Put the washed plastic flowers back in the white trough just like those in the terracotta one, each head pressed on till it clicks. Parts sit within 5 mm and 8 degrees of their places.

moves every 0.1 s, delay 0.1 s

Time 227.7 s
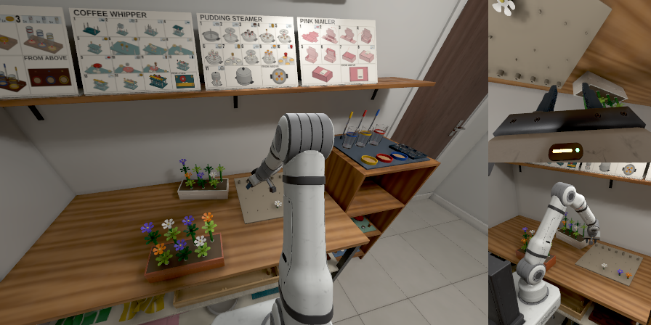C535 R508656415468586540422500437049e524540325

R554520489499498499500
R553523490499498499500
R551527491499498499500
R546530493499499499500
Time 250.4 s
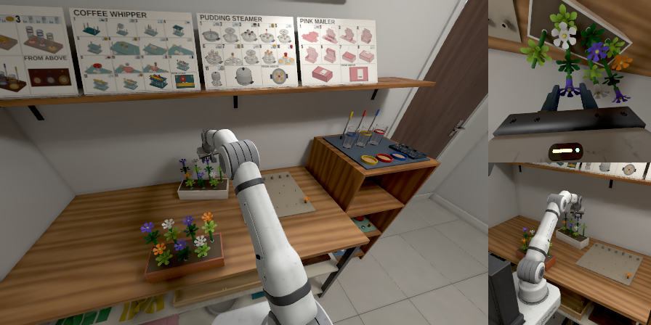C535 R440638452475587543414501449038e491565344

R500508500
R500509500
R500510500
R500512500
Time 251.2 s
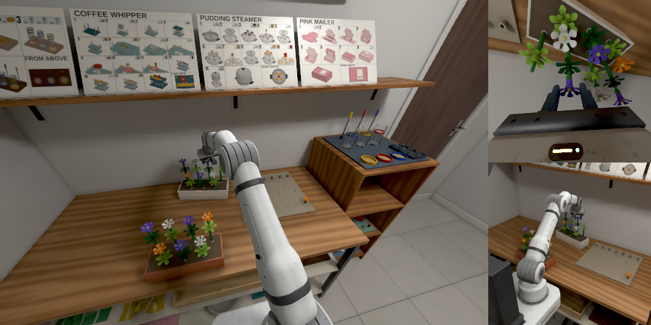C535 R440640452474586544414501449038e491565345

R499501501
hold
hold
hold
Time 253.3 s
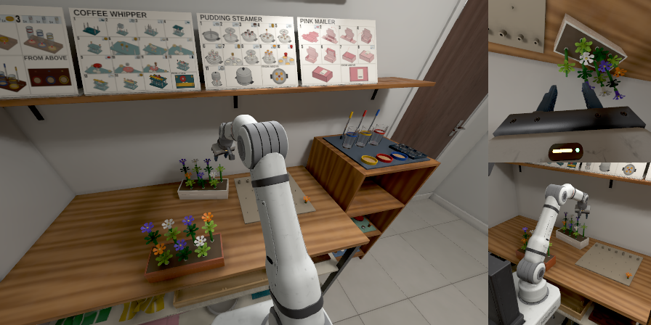C535 R466627439473587542416500446049e505547331

R553508483499498499500
R554509485
R554509487500498500500
R554509487500498500500
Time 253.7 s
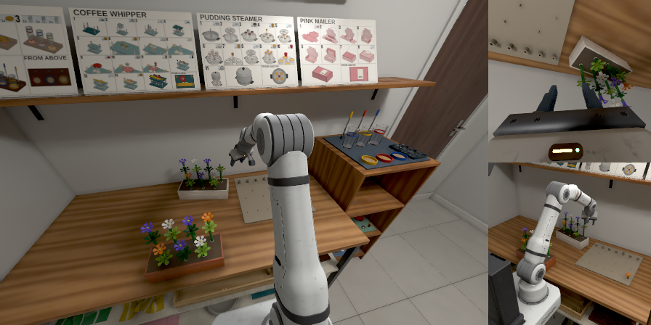C535 R488631432473587541417500445049e515540325

R554509488499498500500
R555509489499498500500
R555509490500498499500
R555509490500498499500
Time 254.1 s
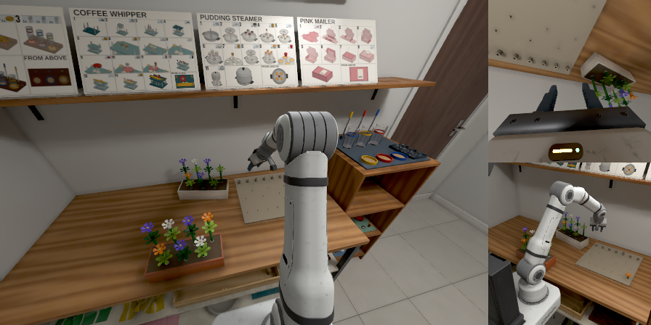C535 R511634428471587540419500442049e524538322

R555509491500498499500
R555510492499498500500
R555510492499498500500
R555509492500498500500
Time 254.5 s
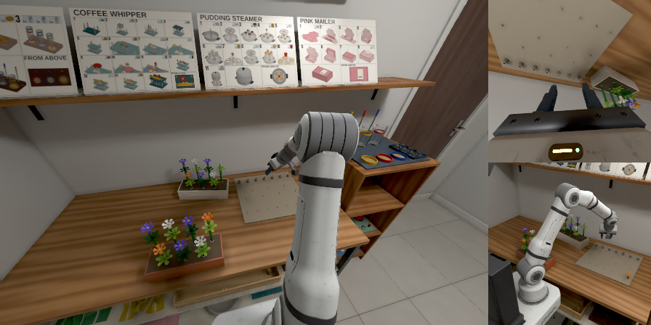C535 R533638424470587539420500439049e534539322

R555509492500498499500
R555511493500498499500
R554512494
R553516494499499500500
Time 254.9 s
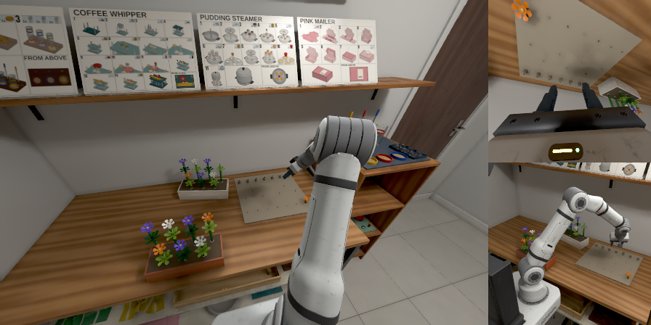C535 R556642421469587538422500437049e544541324

R552521494500498500500
R548528495500498500500
R543535496
R536541498500499499500
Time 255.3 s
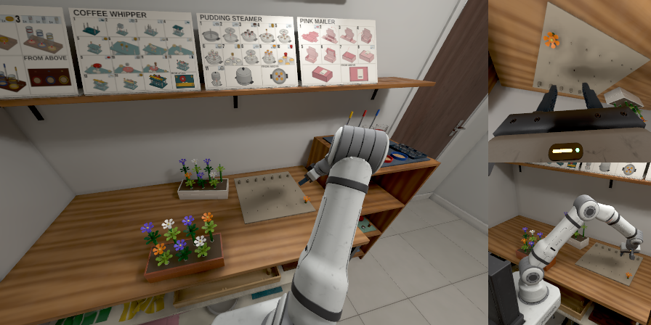C535 R577652418468587537424500435049e556548328

R527547500500499499500
R518548501500499500500
R510545501
R504536501
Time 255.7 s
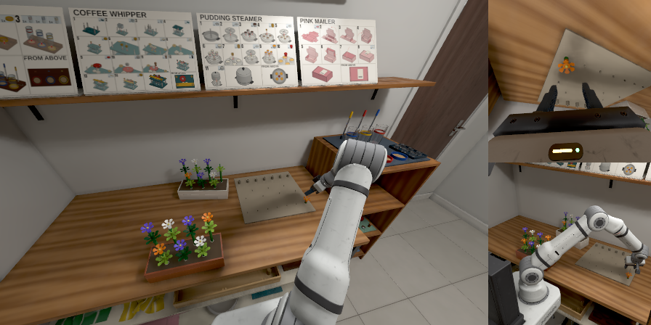C535 R588671418467587537425500434049e566560335

R501523501
R500512501
R499505501
R499502500
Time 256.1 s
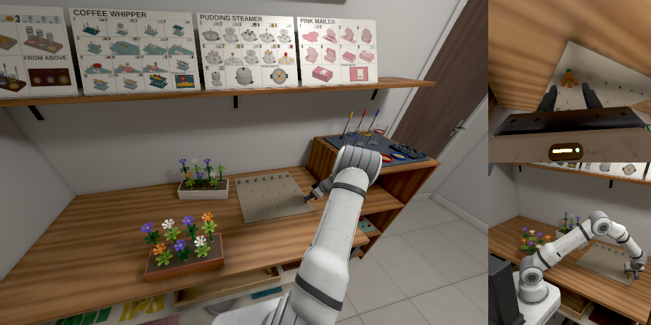C535 R588681419467587537425500434049e569567339

hold
hold
hold
R499503502
R497507504
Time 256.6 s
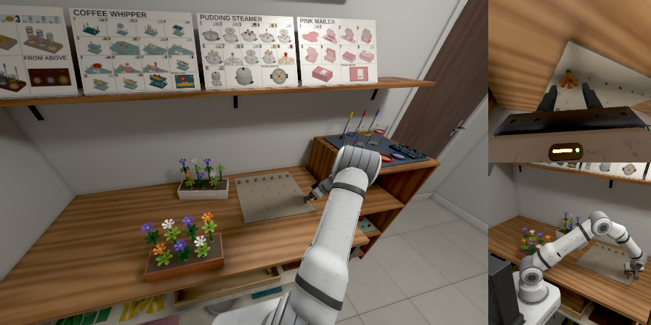C535 R588681419467587537425500434049e569567339

R496512504
R497514503
R499512501
R500507501
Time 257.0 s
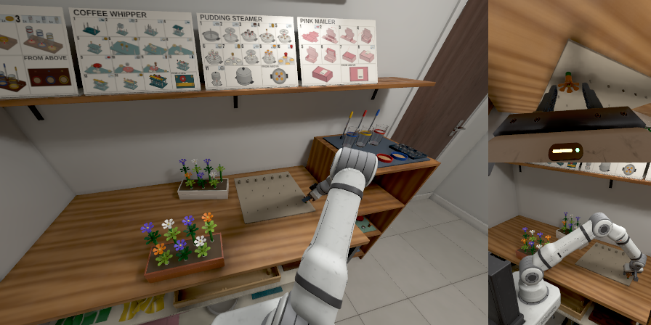C535 R587685420467587537425500434049e570570342

R500503500
hold
hold
R500500500500499500460
R500500500500499500460
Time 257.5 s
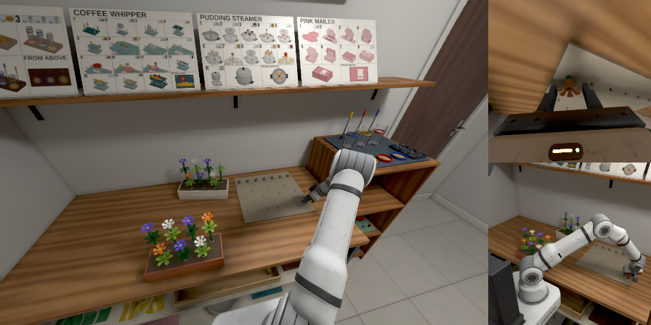C535 R587687420467587537425500434049e570571342

R500500500500500500460
R500499500500500500460
hold
hold
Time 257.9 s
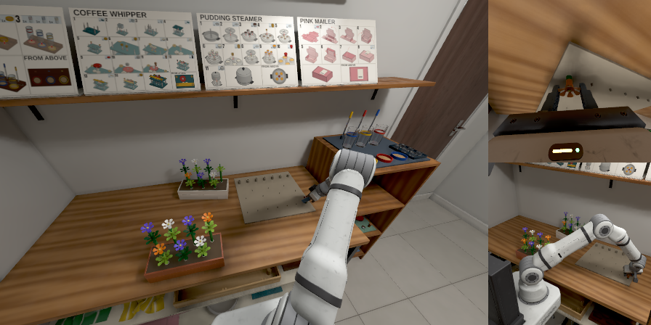C535 R587687420467587537425500434039e570571342

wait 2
R500493499
R499484500
R492471501
R482463504500501500500
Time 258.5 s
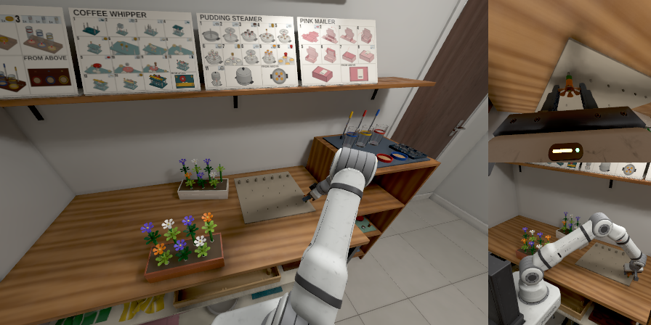C535 R586683420467587537425500433038e569569341

R469462507
R459466510500501500500
R453471511500502500500
R451473511
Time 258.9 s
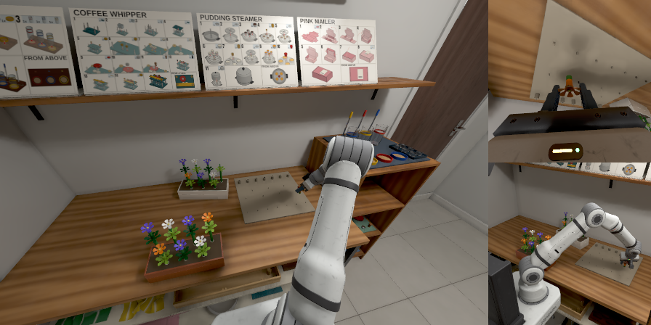C535 R573668424468587537424500435038e560559338

R450476511500502501500
R449478512500502501500
R448479513500502500500
R448479513501502500500
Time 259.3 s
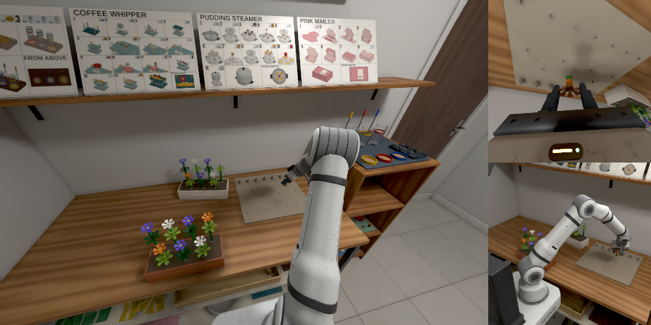C535 R552658429469587538422500437038e548552336

R448480512501503500500
R449480512500503500500
R448480512500502500500
R448480512500502500500
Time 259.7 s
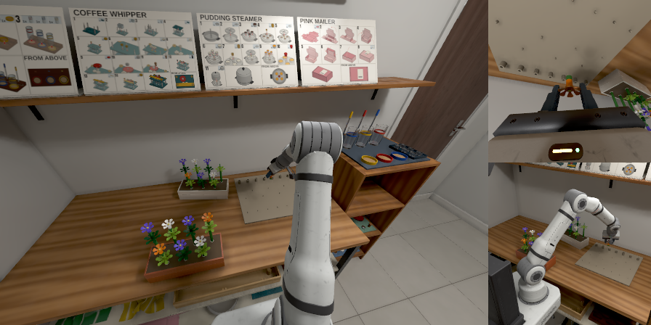C535 R530650434471587540420501440038e536547334

R449480512500503500500
R449480513500503501500
R448480512501502501500
R448480512501502500500
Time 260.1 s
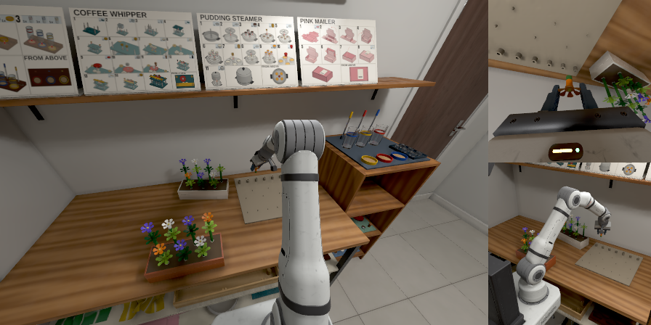C535 R509642439473587541417500443038e525546333

R448479512500502500500
R448481512500502500500
R448482513500502500500
R447484512500502500500
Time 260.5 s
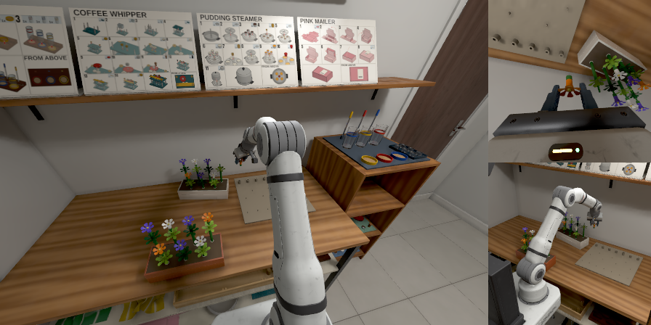C535 R487634444474587542416501446038e516547334

R447487512501502501500
R449492512501502501500
R456501511
R466510508
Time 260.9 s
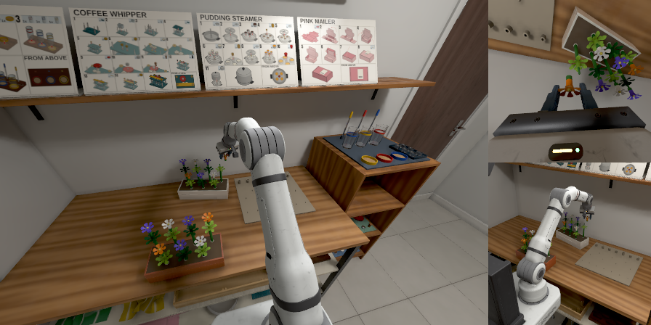C535 R465629450475587543414501448038e505552338

R481513504500500500500
R493510501
R500505500
R501503500
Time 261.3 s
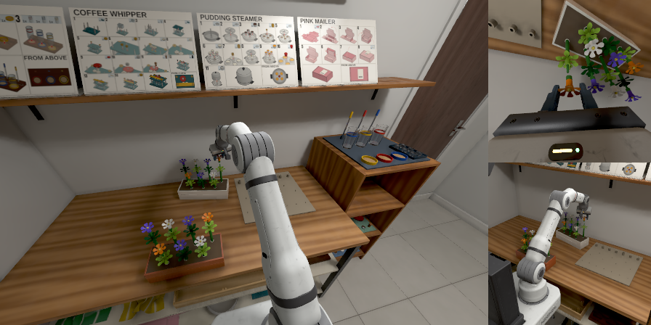C535 R458634451475587542414501448038e500557341

R500502500
hold
hold
R500500500
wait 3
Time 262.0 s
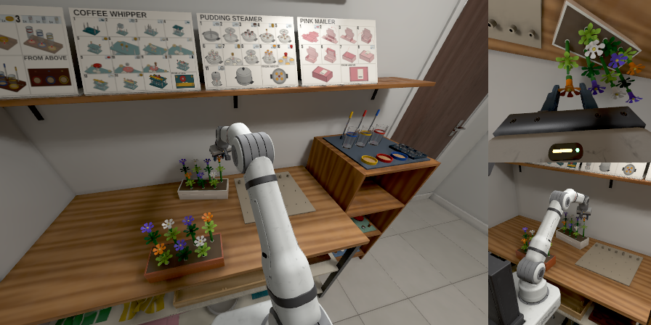C535 R458635451475587543414501448038e500558341

R501501500
R501503501
R501504502
R500504502500501500500
R500504501
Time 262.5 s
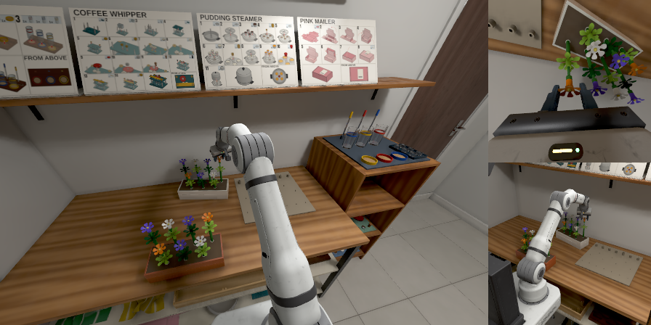C535 R458636452475587543414501449038e500558342

R500504500
R500504500
R500503500
hold
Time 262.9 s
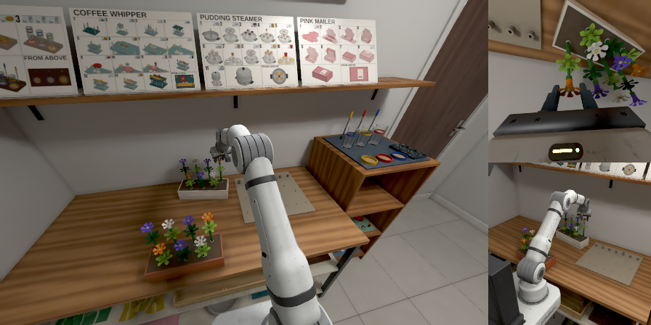C535 R458638452476587543414501449038e500559342

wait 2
R500502500
R500503500
R500505500
R500506500
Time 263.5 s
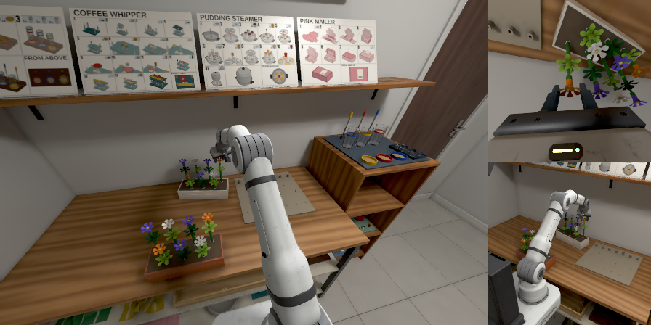C535 R458638452476587543414501449038e500559343

R500508500499500500500
R500509500
R500510500
R500512500
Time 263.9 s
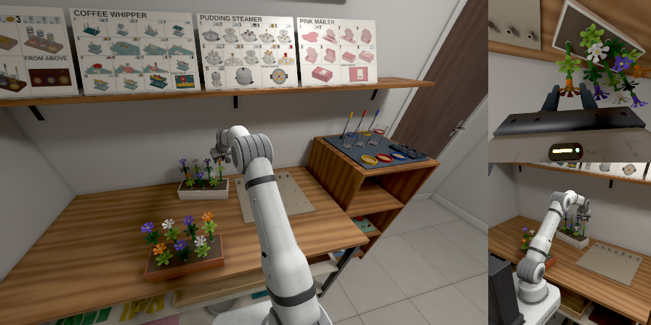C535 R458639453475587543414501449038e500560343

R500513500
R500511500
hold
R500501501500500500500
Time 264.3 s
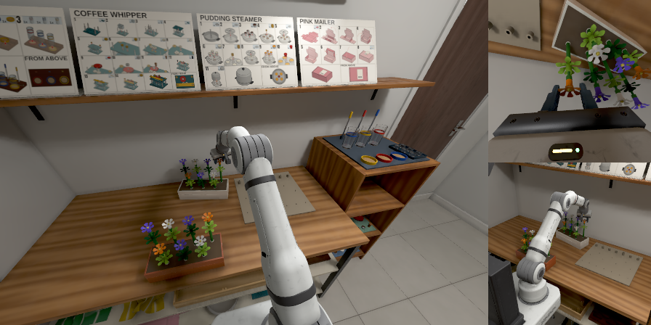C535 R458640453475587543414501449038e500560344

R500501501499500500500
hold
hold
hold
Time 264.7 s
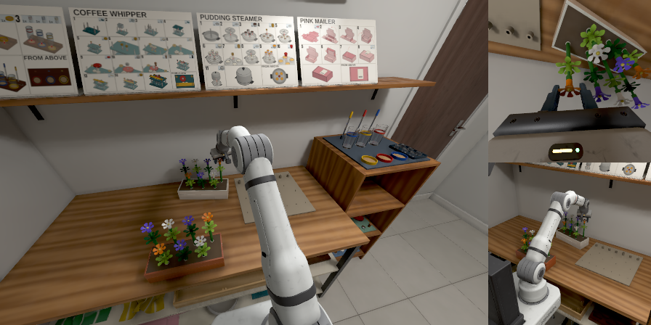C535 R458640452475587543414500449038e500560343

hold
R500501499499500499511
hold
hold
R500500500
